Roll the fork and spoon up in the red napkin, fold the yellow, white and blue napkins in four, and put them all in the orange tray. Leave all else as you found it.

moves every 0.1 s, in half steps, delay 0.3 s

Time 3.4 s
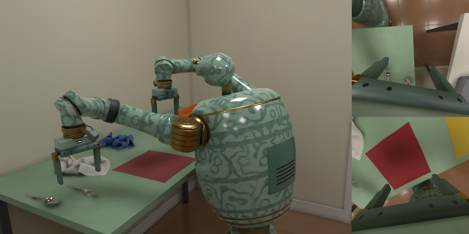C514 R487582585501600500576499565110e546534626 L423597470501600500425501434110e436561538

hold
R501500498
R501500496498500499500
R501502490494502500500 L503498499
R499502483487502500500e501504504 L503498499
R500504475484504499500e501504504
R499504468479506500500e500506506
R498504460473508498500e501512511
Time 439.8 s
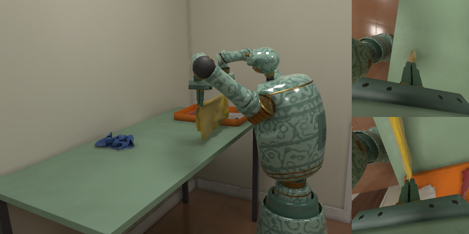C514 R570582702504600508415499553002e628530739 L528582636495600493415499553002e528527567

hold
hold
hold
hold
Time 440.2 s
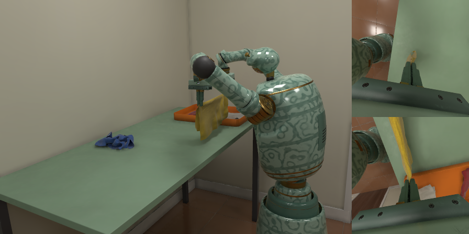C514 R570582702504600508415499553002e628530739 L528582636495600493415499553002e528527566

hold
hold
hold
hold
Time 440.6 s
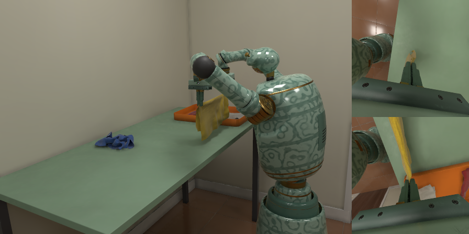C514 R570582702504600508415499553002e628530739 L528582636495600493415499553002e528527566

hold
hold
hold
hold
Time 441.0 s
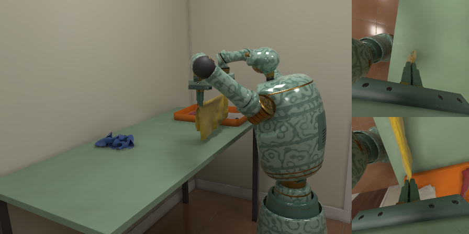C514 R570582702504600508415499553002e628530739 L528582636495600493415499553002e528527566

hold
hold
hold
hold
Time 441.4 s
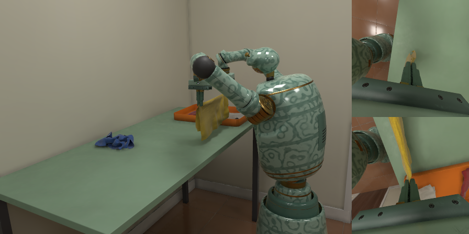C514 R570582702504600508415499553002e628530739 L528582636495600493415499553002e528527567

hold
R497524501499502497500 L499528504498500499500e479522506
R492552506 L493556508e464542516
R481564513499500496500 L484566512497500497500
R476554516497500495500 L477556514495500494500
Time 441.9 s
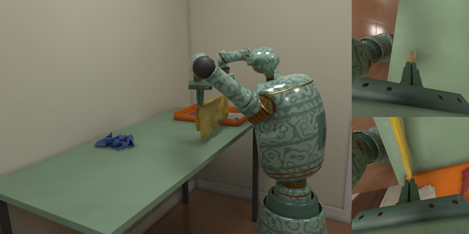C514 R570583702504600508415499553002e627531740 L528582636495600493415499553002e526529567

R474546517495500494500 L472548516496500492500
R469544520495500494500 L466542521498500493500
R463544524495500494500 L464542522497500495500
R463542524496500492500 L461542523495500494500
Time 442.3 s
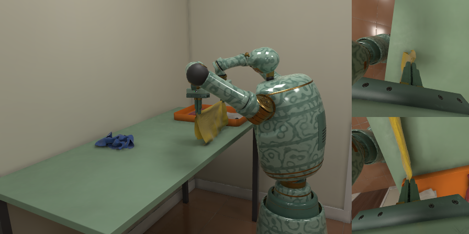C514 R566595705507600506416503554002e621539742 L524595638498600490415503553002e520537572

R463542524496500492500 L461542523496500492500
R461544525496500492500 L459542525496500492500
R458546527494500492500 L456544526494500492500
R457546529494500492500 L456544528494500492500
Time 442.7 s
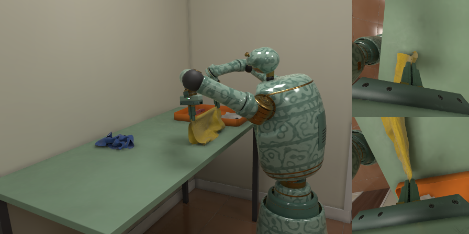C514 R557605710514599502416511553002e614546743 L515606644504599487416510553002e516544579

R455544530494500492500 L456544528494500492500
R453544529494500492500 L451546529496500492500
R450548532495500490500 L446548531494500492500
R445550535495500490500 L443548534493500489500
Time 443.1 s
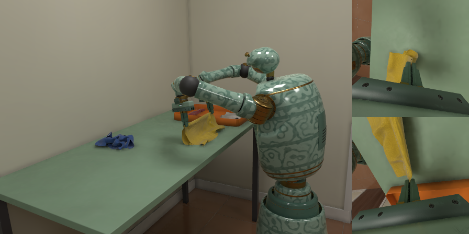C514 R548615717520598497417519553002e605555741 L506615650511598483417519552002e513552589

R445546535493500489500 L445544535493500489500
R452538531495500490500e438562443 L451538531494500492500
R464528522496500492500e449560442 L461530523495502494500e517560566
R474522517497500495500e457548443 L472522516497502497500e518556556
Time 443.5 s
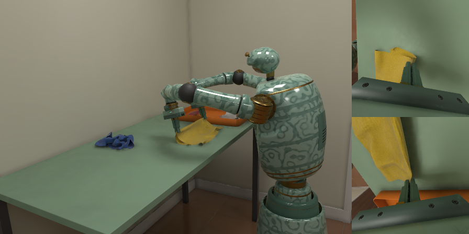C514 R536625724528596492419528551002e593566732 L494625657519596478419528551002e513563604

R479514512499500497500e462536440 L479516512497500497500e520542548
R487510508499500497500 L487508508499500497500e520528542
L495504503499500497500
R500500500
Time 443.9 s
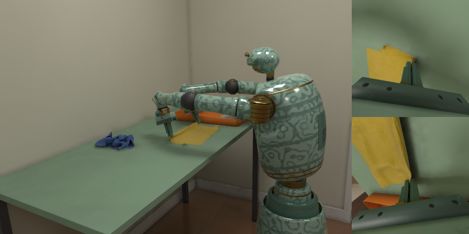C514 R530630728532594489420533551002e583576720 L488631661523594475420533551002e518574617

hold
hold
hold
hold
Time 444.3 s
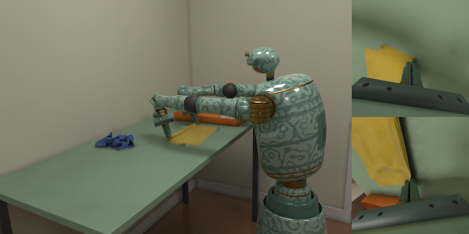C514 R529631728533594488421534550002e581578716 L487632662524594474421534550002e519576620

R500498500
hold
R500498500
hold
hold
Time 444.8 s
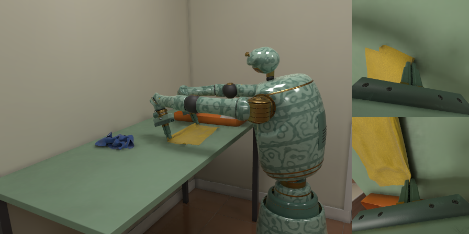C514 R529631728533594489421534550002e580578715 L487632662524594474421534550002e519576620

hold
R501500498499502504507 L502500501506498500510
R499500497497502510516 L501498503510498501516
R499496497494504513500 L503496503513496500500
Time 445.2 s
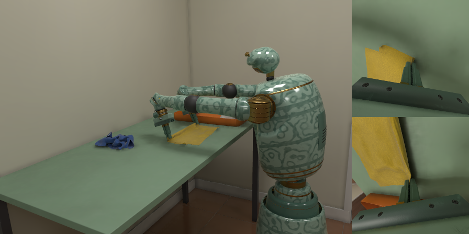C514 R529631729533594489421534550002e580578714 L487632662524594474421534550002e519576620

R499490497496504513508 L503492503514496502508e480498458
R498468499503502518500 L500470500515498511500
R499446497511500524505e550466566 L501446498517500520505
R510444495512498523500 L513442493513498519500
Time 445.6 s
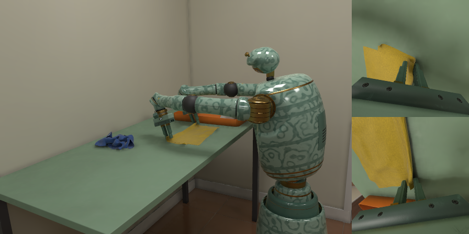C514 R528631728526596486419529551026e586576724 L487631663524596483419529551026e515575612

R522456490508496515505 L527454488508498513506
R534468486503496509500 L542466480505498510500
R544474480503496509506 L555472471505496510505
R550480476505494510500 L563480467506496508500
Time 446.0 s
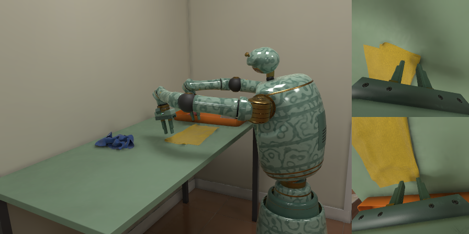C514 R530621727512599493416514552036e596569736 L489621662512599492416514552037e511568599

R550486476506494508500 L565488468504496508500
R547496477503494505500 L560496471503496505500
R546500479501494503500 L559500472501494503500
R547504477501494503500 L558504474501494503500
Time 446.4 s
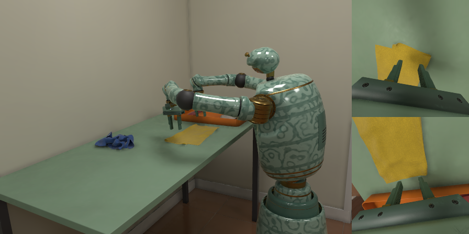C514 R538617723505600497413506550042e607566745 L500617656505600497414506551042e510563585

R547508477501494503500 L560508475501494503500
R545516476501494503500 L560516477501494503500
R543518478501494503500 L557518478501494503500
R528512486501496503500 L536512484
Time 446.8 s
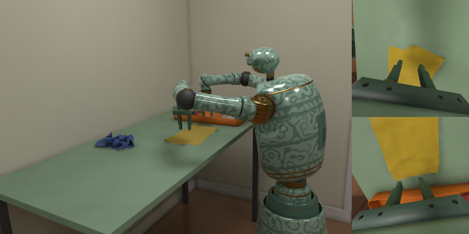C514 R549617718501600499411502546042e614566749 L513618650501600499412501547042e510561578

L514504494
R503500499
hold
R502502501 L500502500
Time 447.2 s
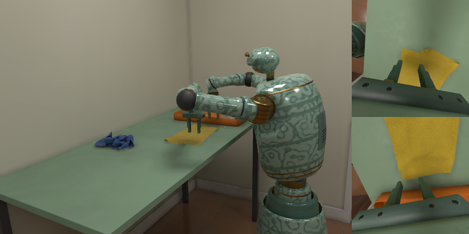C514 R555620715499600500410499543042e618567752 L521620647500600500410499545042e510562575

R500518500500498500500 L501518498500502500500
R500536500500496500500 L501538496500504500500
R501544498500496500500 L502546494500504500500
R502540501500496500500 L501542496500504500500
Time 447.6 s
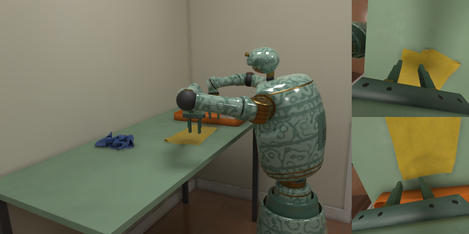C514 R555621715500600500410500543042e618568752 L521621647500600500411500545042e510563575

R503536499 L503538499
R501532498500498500500 L503532499
R500524500 L501522498
R502514501 L501512498
